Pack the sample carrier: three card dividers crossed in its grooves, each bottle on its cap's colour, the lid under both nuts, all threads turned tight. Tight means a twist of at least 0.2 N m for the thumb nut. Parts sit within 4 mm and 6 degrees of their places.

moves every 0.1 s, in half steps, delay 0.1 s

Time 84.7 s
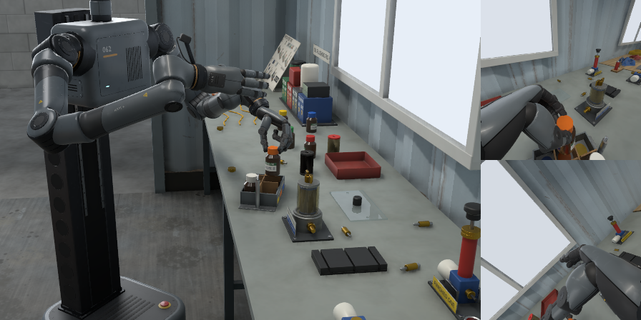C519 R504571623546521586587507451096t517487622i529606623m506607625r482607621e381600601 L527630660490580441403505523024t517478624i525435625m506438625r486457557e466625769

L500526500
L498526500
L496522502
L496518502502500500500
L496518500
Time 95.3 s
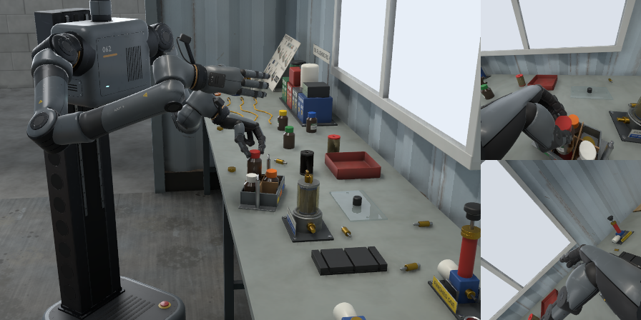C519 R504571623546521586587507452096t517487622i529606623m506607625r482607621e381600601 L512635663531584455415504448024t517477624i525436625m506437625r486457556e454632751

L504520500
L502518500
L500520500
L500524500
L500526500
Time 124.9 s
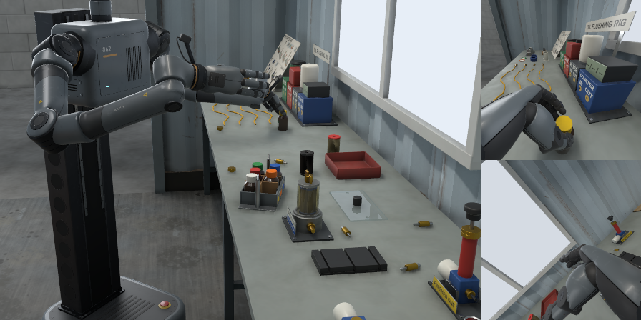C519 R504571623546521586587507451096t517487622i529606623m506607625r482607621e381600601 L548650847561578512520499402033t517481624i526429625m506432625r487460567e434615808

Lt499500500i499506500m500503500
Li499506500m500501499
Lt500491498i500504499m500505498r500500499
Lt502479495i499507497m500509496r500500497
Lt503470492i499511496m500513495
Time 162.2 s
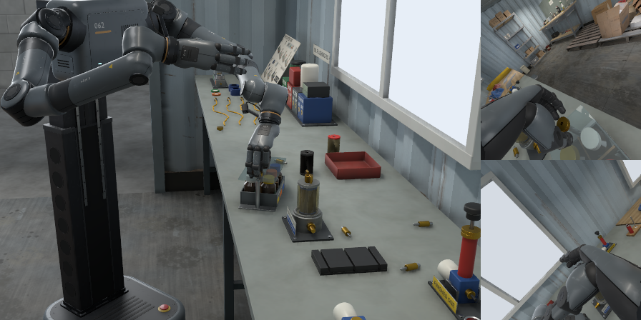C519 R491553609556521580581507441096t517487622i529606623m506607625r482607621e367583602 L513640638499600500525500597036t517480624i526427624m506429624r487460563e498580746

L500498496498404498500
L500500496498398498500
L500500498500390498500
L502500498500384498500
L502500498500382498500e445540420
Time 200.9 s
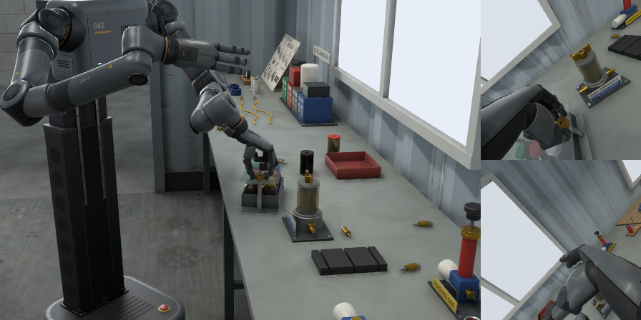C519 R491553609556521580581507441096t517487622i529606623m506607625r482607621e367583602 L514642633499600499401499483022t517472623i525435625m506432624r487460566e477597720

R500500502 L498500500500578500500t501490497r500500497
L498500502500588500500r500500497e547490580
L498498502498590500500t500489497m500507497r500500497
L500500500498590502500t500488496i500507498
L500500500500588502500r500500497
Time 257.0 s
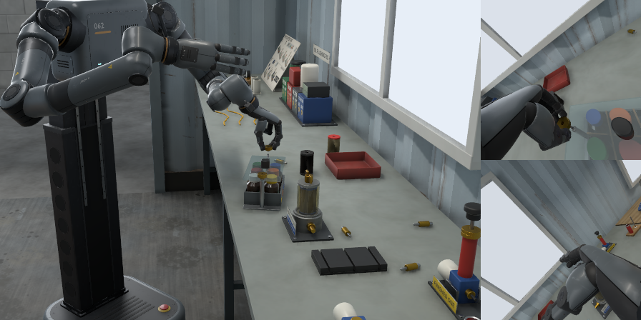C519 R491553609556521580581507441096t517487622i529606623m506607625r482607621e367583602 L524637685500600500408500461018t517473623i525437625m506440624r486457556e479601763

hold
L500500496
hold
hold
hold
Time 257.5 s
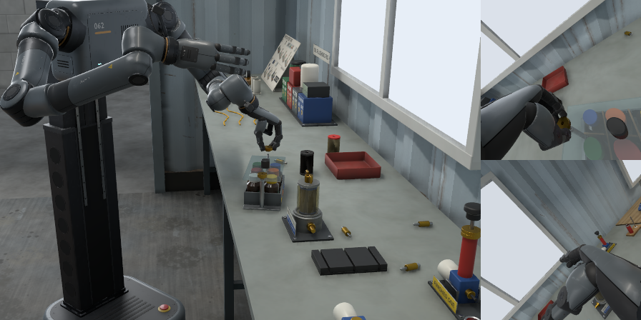C519 R491553609556521580581507441096t517487622i529606623m506607625r482607621e367583602 L524637684500600499408500461018t517473623i525437625m506440624r486457556e479601762

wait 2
Le486512495
Le465528487
Le454536480
Le450534476
L498498500e456528478
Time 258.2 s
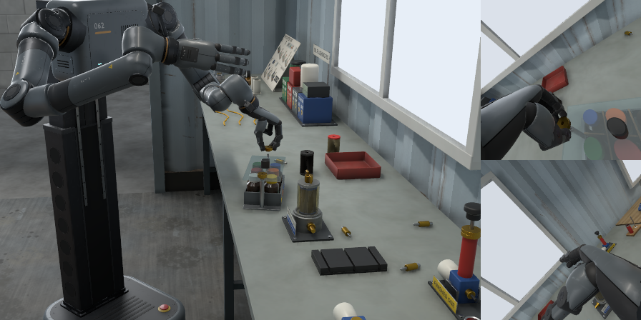C519 R491553609556521580581507441096t517487622i529606623m506607625r482607621e367583602 L524637684500600499408499461018t517473623i525437625m506440624r486457556e473606759

Le475516486
hold
hold
L500508500
L500516502502500498500
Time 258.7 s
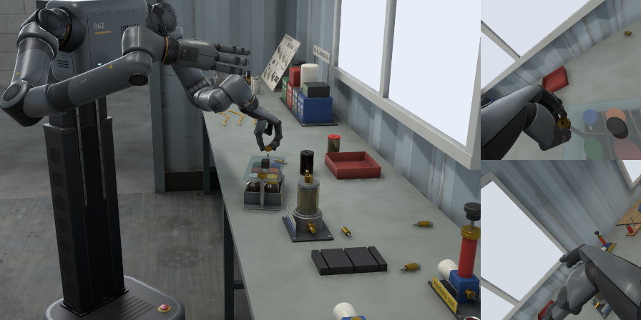C519 R491553609556521580581507441096t517487622i529606623m506607625r482607621e367583602 L524637684500600499408500461018t517473623i525437625m506440624r486457556e467610756

L498518502
L500514500
L500512500
L500510500
hold
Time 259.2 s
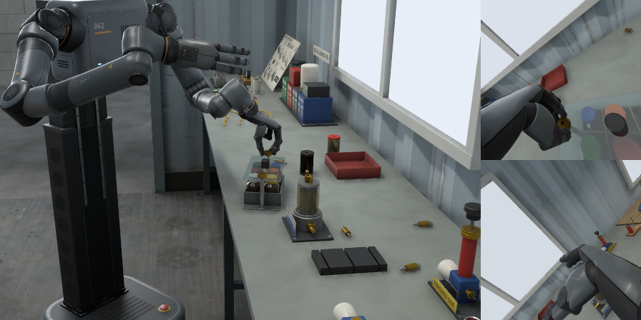C519 R491553609556521580581507441096t517487622i529606623m506607625r482607621e367583602 L524641684501600500408501461018t517473623i525437625m506440624r486457556e466611757

hold
L500500498500548502500t502481495
L500500498498596502500t502483495i499512496m500507497
L498500498498614502500t502484496i499511497e526452616
L498500498500616502500t502485496i499510497m500506497
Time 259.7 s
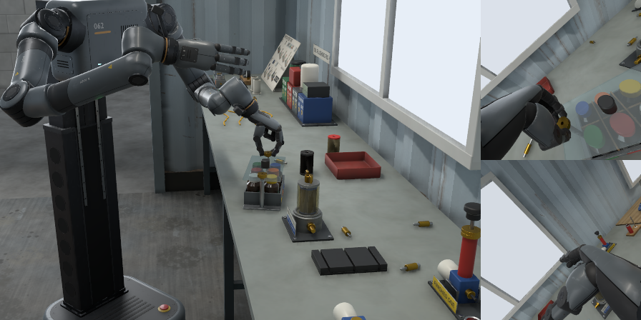C519 R491553609556521580581507441096t517487622i529606623m506607625r482607621e367583602 L524641684500600499400500506018t516473623i525437625m506440624r486457556e467608767

R500500498 L498500496500616500500
L496500496498614500500t501486496m500506498
L496500498498608502500m500505498
L498500498498602502500t502486497
L498500500500596502500
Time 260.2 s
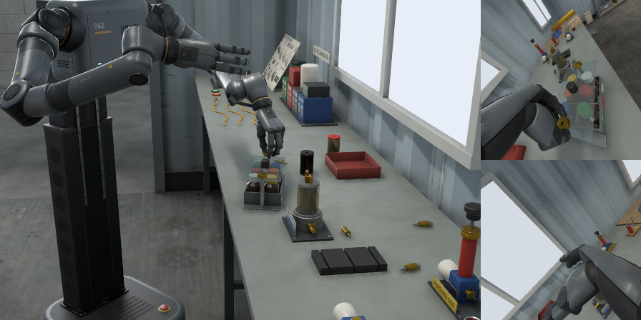C519 R491553609556521580581507441096t517487622i529606623m506607625r482607621e367583602 L524641683500600499457501590019t515473623i525437625m506440624r486457556e480587789

L498502500500590502500i499509498
L498502500500590502500
R500500500 L498500502500596502500
R502500502 L498500502500602502500
L498502500500608502500
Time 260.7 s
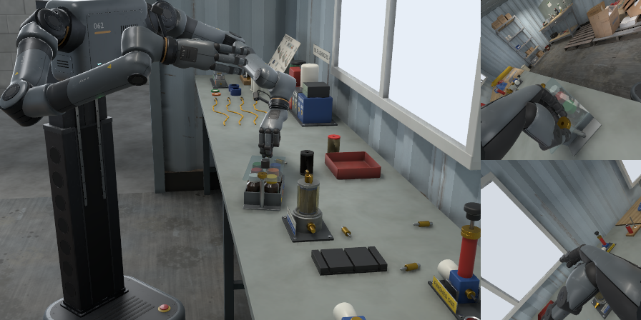C519 R491553609556521580581507441096t517487622i529606623m506607625r482607621e367583602 L523641683501600499542501591019t516473624i525437625m506440624r486457556e494573781

L498502500502614502500
L498500500502616502500
L498502500502616500500
L498502500502616500500
L500500500504612500500e507486413
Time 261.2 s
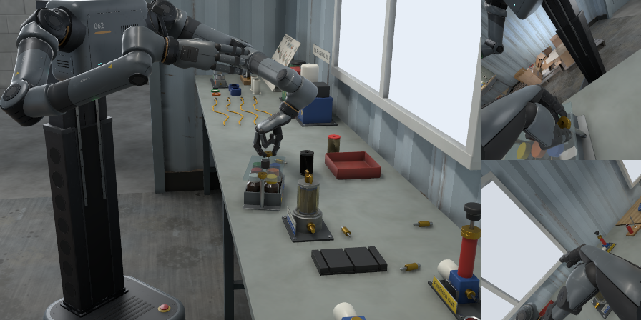C519 R491553609556521580581507441096t517487622i529606623m506607625r482607621e367583602 L523641683500600497600500507018t517473624i525437625m506440624r486457556e501575756

R498500498 L500500500504574500500
hold
L500500500502506498500
hold
Lt501489497i499508497m500504498
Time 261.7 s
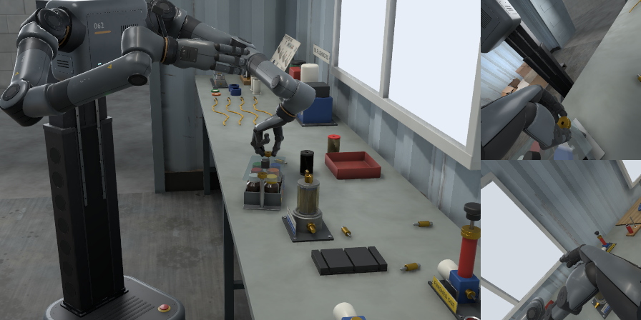C519 R491553609556521580581507441096t517487622i529606623m506607625r482607621e367583602 L523641683500600499593500464018t517473624i525437626m506440624r486457556e502573744

L500500498t500496499i500503499m500501499e504490498
L500498498t500501500i500499500m500499500e506486498
Lt500501500i500499500m500499500e506486500
L500496500500494500500t500502500i500499500m500498500
L500496502500456500500t500502500i500498500m500498500
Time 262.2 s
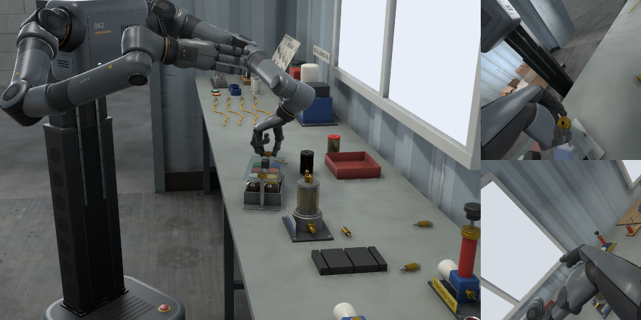C519 R491553609556521580581507441096t517487622i529606623m506607625r482607621e367583602 L523641683500600499594500465022t517475624i525435626m506438624r486457556e503571744

L498496504500412500500t500505500i501495500m500494500r500500501e501498564
R502498504 L499498508500390500500t500505500i501492499m500492500r500501505
L499498506498386500500t500503500i501495499m500493500r500501506
L498500502498384500500t500499500r500501505
R498500500 L498500498498384502500m500498500r500501505
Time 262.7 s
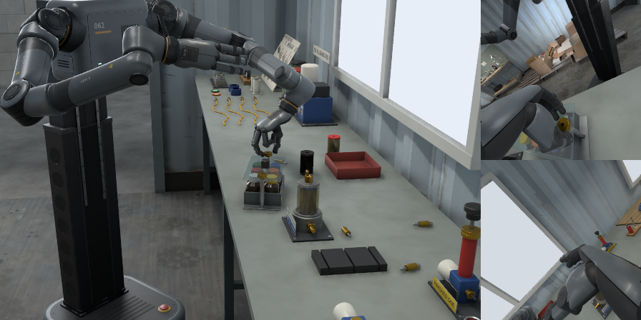C519 R491553609556521580581507441096t517487622i529606623m506607625r482607621e367582602 L523640684501600500588500548034t517480624i526428625m506430624r487458561e502571762

L498500498498392502500i500501500r500501505
R498500498 L498500498500400500500
R498500498 L500500498500406498500
L498500498498412500500e468510551
L496500496496414500500e455546544
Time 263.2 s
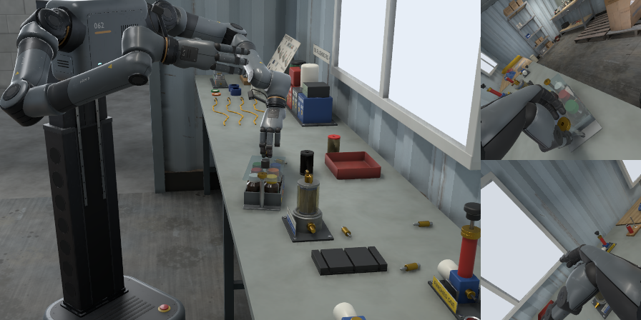C519 R491553609556521580581507441096t517487622i529606623m506607625r482607621e367583602 L523640683500600501511500599033t517478624i526429625m506429624r487460566e495566784

L498500498498412498500
L500500498500408498500e445582513
L500500498500404498500
L502500498500394498500
L504500498500386498500
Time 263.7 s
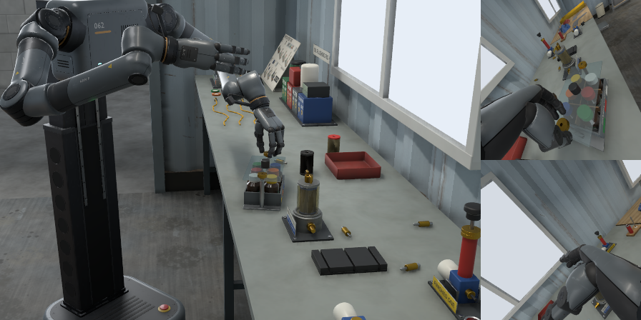C519 R491553609556521580581507441096t517487622i529606623m506607625r482607621e367583602 L523640683499600499432500573033t517478624i526429625m506429624r487460566e482584789

L502500500500384498500e463586417
L502502500502384498500
L502500500502384498500
L498500500502402498500e481538395
R500500500 L498500500502446498500
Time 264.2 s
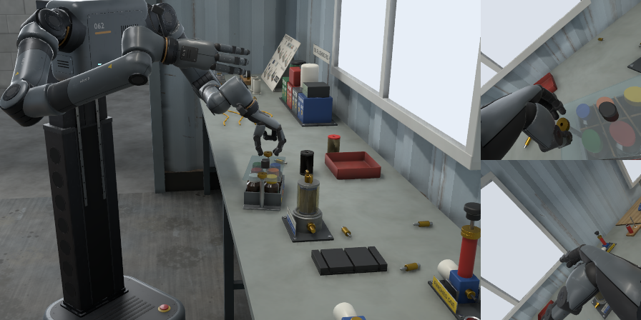C519 R491553609556521580581507441096t517487622i529606623m506607625r482607621e367583602 L524640683499600498403499476033t517478624i526429625m506429624r487460566e472606766

hold
L500498504502498500500
hold
hold
L500502500t500495500i500504500m500504500
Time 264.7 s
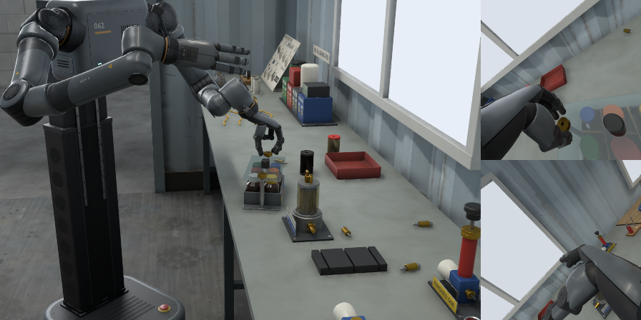C519 R491553609556521580581507441096t517487622i529606623m506607625r482607621e367583602 L524640683500600499408500462033t517478624i526429625m506429624r487460566e471608759

R500500500 Lt500494500i500505500
L498504502m500504500
Lt500495500i500505500m500504500
L500502500t500501500i500505500m500504500
L500502500i500501500m500504500
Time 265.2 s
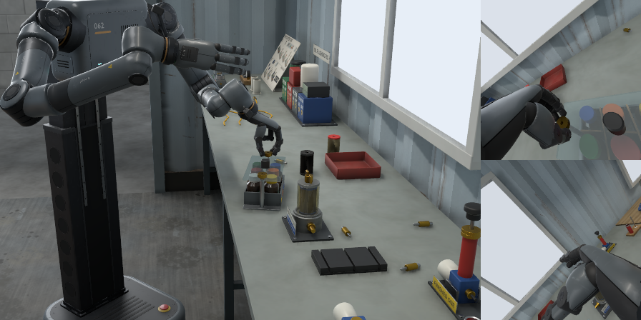C519 R491553609556521580581507441096t517487622i529606623m506607625r482607621e367583602 L524641683500600499408500462022t517472624i525434625m506434624r487460566e471608759

R500500498 L500504500t500497499i500502500m500501500
L498504498500508500500t501491498i500504499m500502499r500500499
L498502498500548500500t501486497i500506498m500504498r500500497
L500500500500590500500t501490498
L500498500498610502500t501490498r500500497e527442610
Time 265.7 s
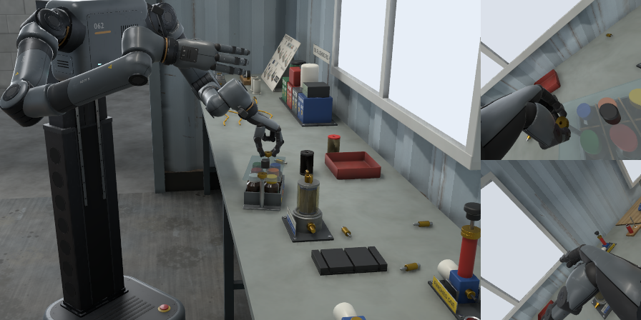C519 R491553609556521580581507441096t517487622i529606623m506607625r482607621e367583602 L524641683500600500401500486019t517471623i525436625m506435624r487459565e472606763

L500498500498614502500t501489497m500505498r500500497
L498500500498616500500t501488497i500506499m500506498
L498500498498614500500t501487496r500500497
L498498498498606500500r500500497
L498500500498600502500
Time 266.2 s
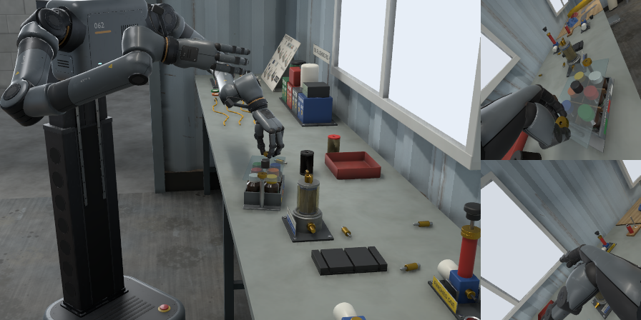C519 R491553610556521580581507441096t517487622i529606623m506607625r482607621e367583602 L523641683500600500440500580019t516471623i525436625m506435624r487459561e480587788

L500500500498592502500r500499497
L500500500500584502500
L500500500500582500500
L500500500500586500500
L498498498500592502500t501487497r500499499
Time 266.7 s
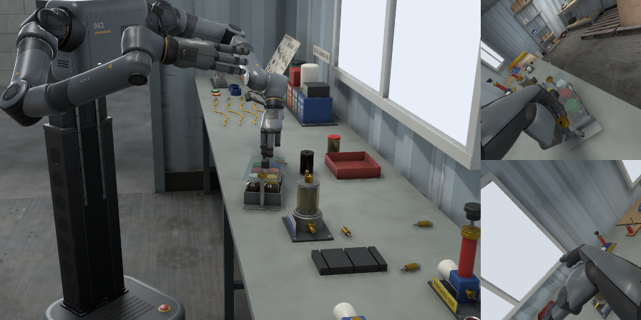C519 R491553609556521580581507441096t517487622i529606623m506607625r482607621e367583602 L523641684501600499519501598019t517471623i525436625m506435624r487458557e494567785

R502500502 L498498500500600502500
L498500500500608502500
L498500500502614502500
L498500498502616502500
L498500500502618502500
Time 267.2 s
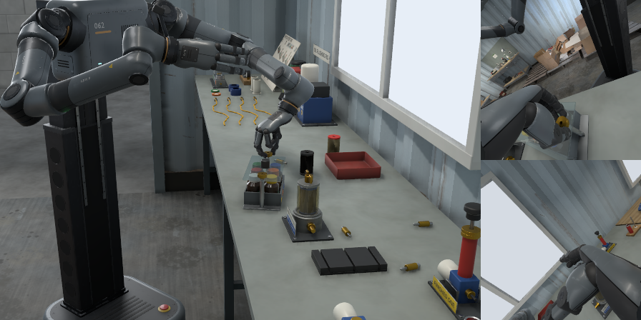C519 R491553609556521580581507441096t517487622i529606623m506607625r482607621e367582602 L523641684500600498592501539019t517471624i525436625m506435624r486458556e500572765

L498498500504618500500
L496498500504594500500
L496498500504548500500
L496498500502514500500
hold
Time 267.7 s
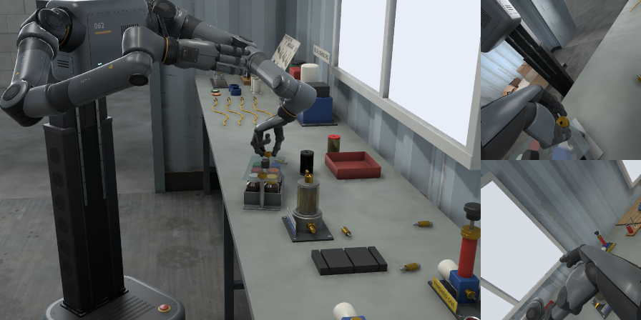C519 R491554609556521580581507441096t517487622i529606623m506607625r482607621e367582602 L524641684499600499594500465019t518471624i525436625m506435624r486458556e502572745

Lt499487496i500506498
Lt499493498i500503499m500503499
Lt500499500i500501500m500501500
L496496500t501501500i500499500m500499500
R498500500 L496494500t501501500i500498500m500498500
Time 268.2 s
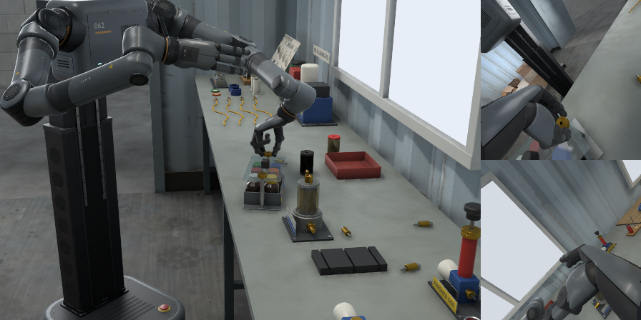C519 R491553609556521580581507441096t517487622i529606623m506607625r482607621e367583602 L523641684499600499594500465021t517473624i525436625m506435624r486458556e502572745

L498494500500480500500t500501500i500497500m500497500e503494512
R498500498 L498496498500434500500t500501500i500497500m500497500
L498498498500398500500t500504499i501494500m500495500r500501503
L498500502500386500500t499504499r500501505e492502595
R500498506 L498500504500384500500t499503499r500501505
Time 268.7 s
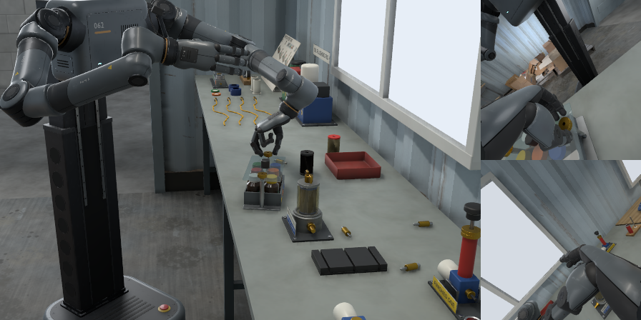C519 R491554609556521580581507441096t517487622i529606623m506607625r482607621e367583602 L523640683500600499598500518030t517477624i526431625m506430624r487458558e502573753

L498498502500384500500t499501500r500501506
L500498500498388500500r500501505
R498500496 L500500498498396500500t500499500r500501505e475472586
L500500498498402498500t500499500
L500500498498408498500e475488556
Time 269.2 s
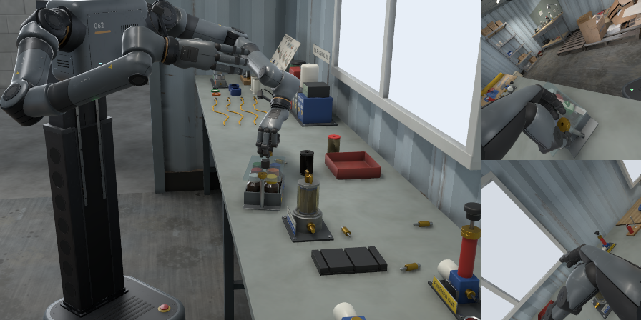C519 R491553609556521580581507441096t517487622i529606623m506607625r482607621e367583602 L523640683500600500535500594034t517479623i526428625m506429624r487460566e496569779

L496500496498414500500e458534548
L496500496498414500500e447570535
L500500500498408498500
L502500500500404498500
R500498500 L502500500500396498500
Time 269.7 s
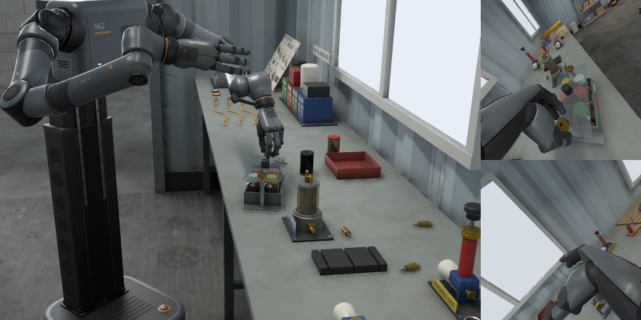C519 R491553609556521580581507441096t517487622i529606623m506607625r482607621e367583602 L523640683498600499454500589033t517478623i526428625m506429624r487460567e485578790

R500500500 L504500500500388496500
L504498498502384496500
L502498498502384498500
L502500498502384498500
L500500500502388498500e478544383
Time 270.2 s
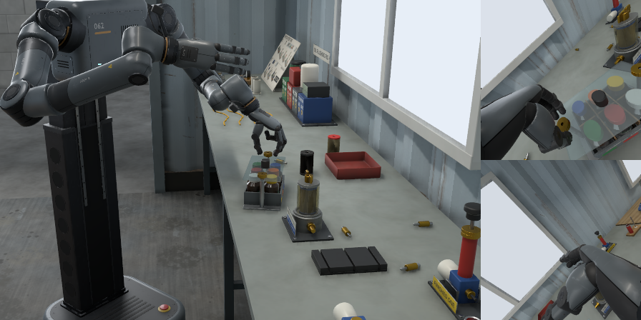C519 R491553609556521580581507441096t517487622i529606623m506607625r482607621e367583602 L524640683499600498400499504033t517478623i526428625m506429624r487460567e472603774

L498498498502428498500
L498498500502472498500
L500500504502494500500
R500498504
Lt500499500i500503500m500502500
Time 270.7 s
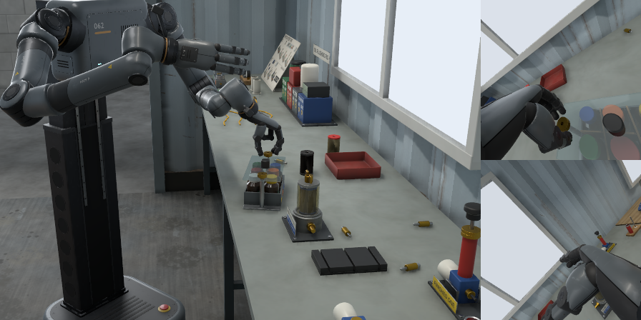C519 R491553609556521580581507441096t517487622i529606623m506607625r482607621e367583602 L524640683500600499408499461033t517478623i526428625m506429624r487460567e469609758

Lt500496500i499506500m500504500
L498502498m500504500
Lt500496500i499506500m500504500
L500502500t500497500i499506500m500504500
L500504500t500497500i500501500m500499500
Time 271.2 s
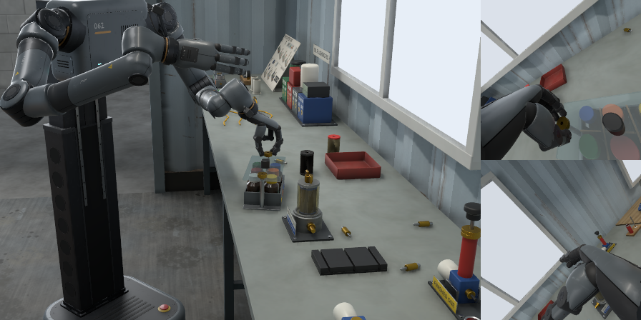C519 R491553609556521580581507441096t517487622i529606623m506607625r482607621e367583602 L524641683500600499408500461024t517474623i525434625m506433624r487460567e469609758

Lt500497500m500499500
R498500498 L498504500t500499500i500503499m500501500
L498502500500506500500t501495499i499507498m500505499r500500498
L500502500500544500500t501491498i499510498m500507498r500500497
L500500500500588500500t501489497m500507498
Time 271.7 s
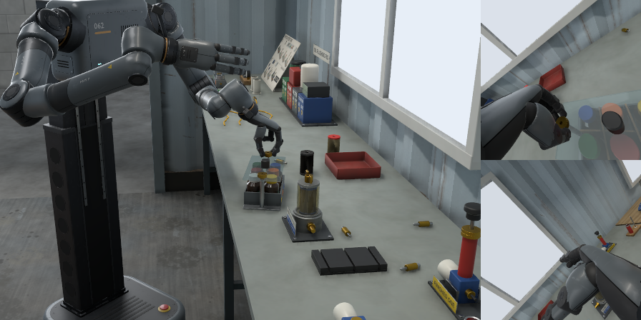C519 R491553609556521580581507441096t517487622i529606623m506607625r482607621e367583602 L524641683500600499406500467020t517472623i525437625m506433625r487460566e469609758

L498498502500610500500t501489497i499508498m500507498r500500497e527448612
L496498502498616500500t500488497r500500497
L498500502498616500500
R502500500 L498500502500614500500r500500497
L498498502500608500500
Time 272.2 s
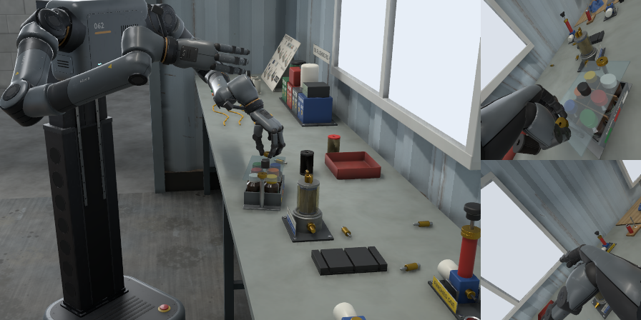C519 R491553609556521580581507441096t517487622i529606623m506607625r482607621e367583602 L523641683500600500423500564018t517471623i525439625m506435624r487460561e476595784

L500498502498602502500
L502500504498594502500r500499497
L502500502498588502500
L504500502500586500500
L504500500500590500500
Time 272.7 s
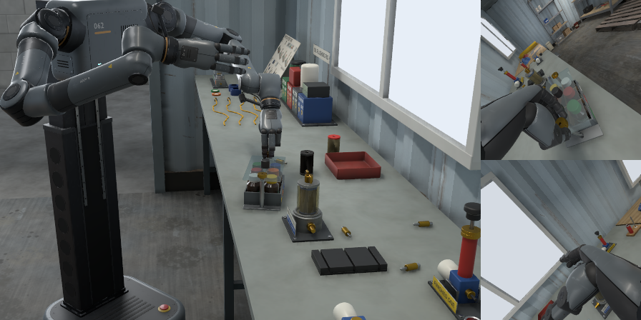C519 R491553609556521580581507441096t517487622i529606623m506607625r482607621e367583602 L522641683500600500502500600018t517471623i525439625m506435624r487459558e491571788

L502498500498598502500r500499499
L504498500498604502500
L504498498500610502500
L502498496500614502500
L502498496500616500500
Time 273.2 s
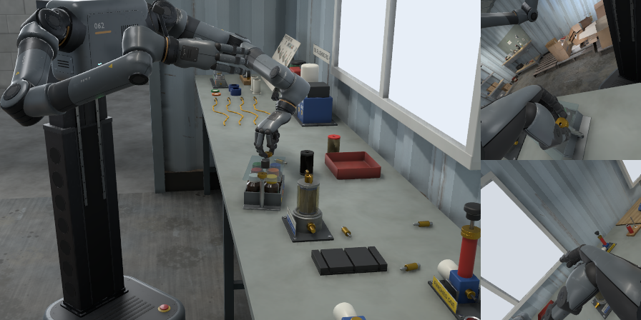C519 R491553610556521580581507441096t517487622i529606623m506607625r482607621e367583602 L523641684500600499583501556018t517472623i525439625m506436624r487458556e499573770

R498500498 L500498496500618500500
R498500498 L500498494500618500500
L500498494502590500500
L498498494502544500500
hold
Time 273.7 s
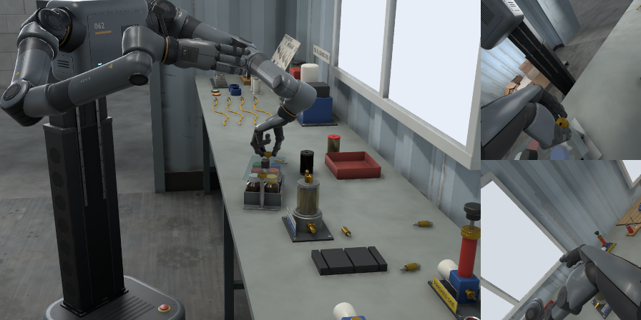C519 R491553609556521580581507441096t517487622i529606623m506607625r482607621e367583602 L523642684500600499594500466018t518472623i525439625m506436624r487458556e502573746

hold
Lt498488496i500506498r500499500
Lt499494498i500503499m500502499
L496496494t501500500i500501500m500501500r500501500
Lt500501500i500499500m500499500r500501500
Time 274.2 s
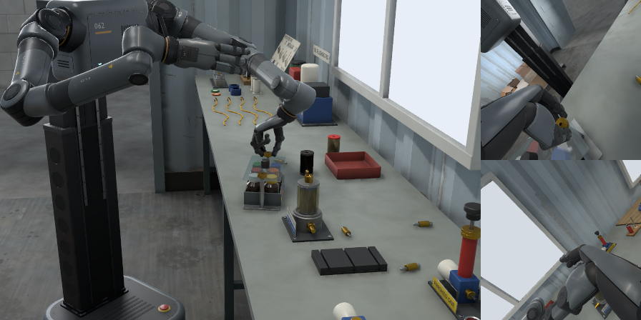C519 R491553609556521580581507441096t517487622i529606623m506607625r482607621e367583602 L523642684500600500593500464019t518473623i525439625m506436624r486457556e502573745

L498494494t500501500i500498500m500498500
L498494496498474500500t499501500i500497500m500497500e503494516
L498494496500428500500t499502500i500497500m500496500
R500500502 L500496500500396500500t499505500i501491500m500495500r500501504
L500498504500386500500t499505499m500495500r500501505
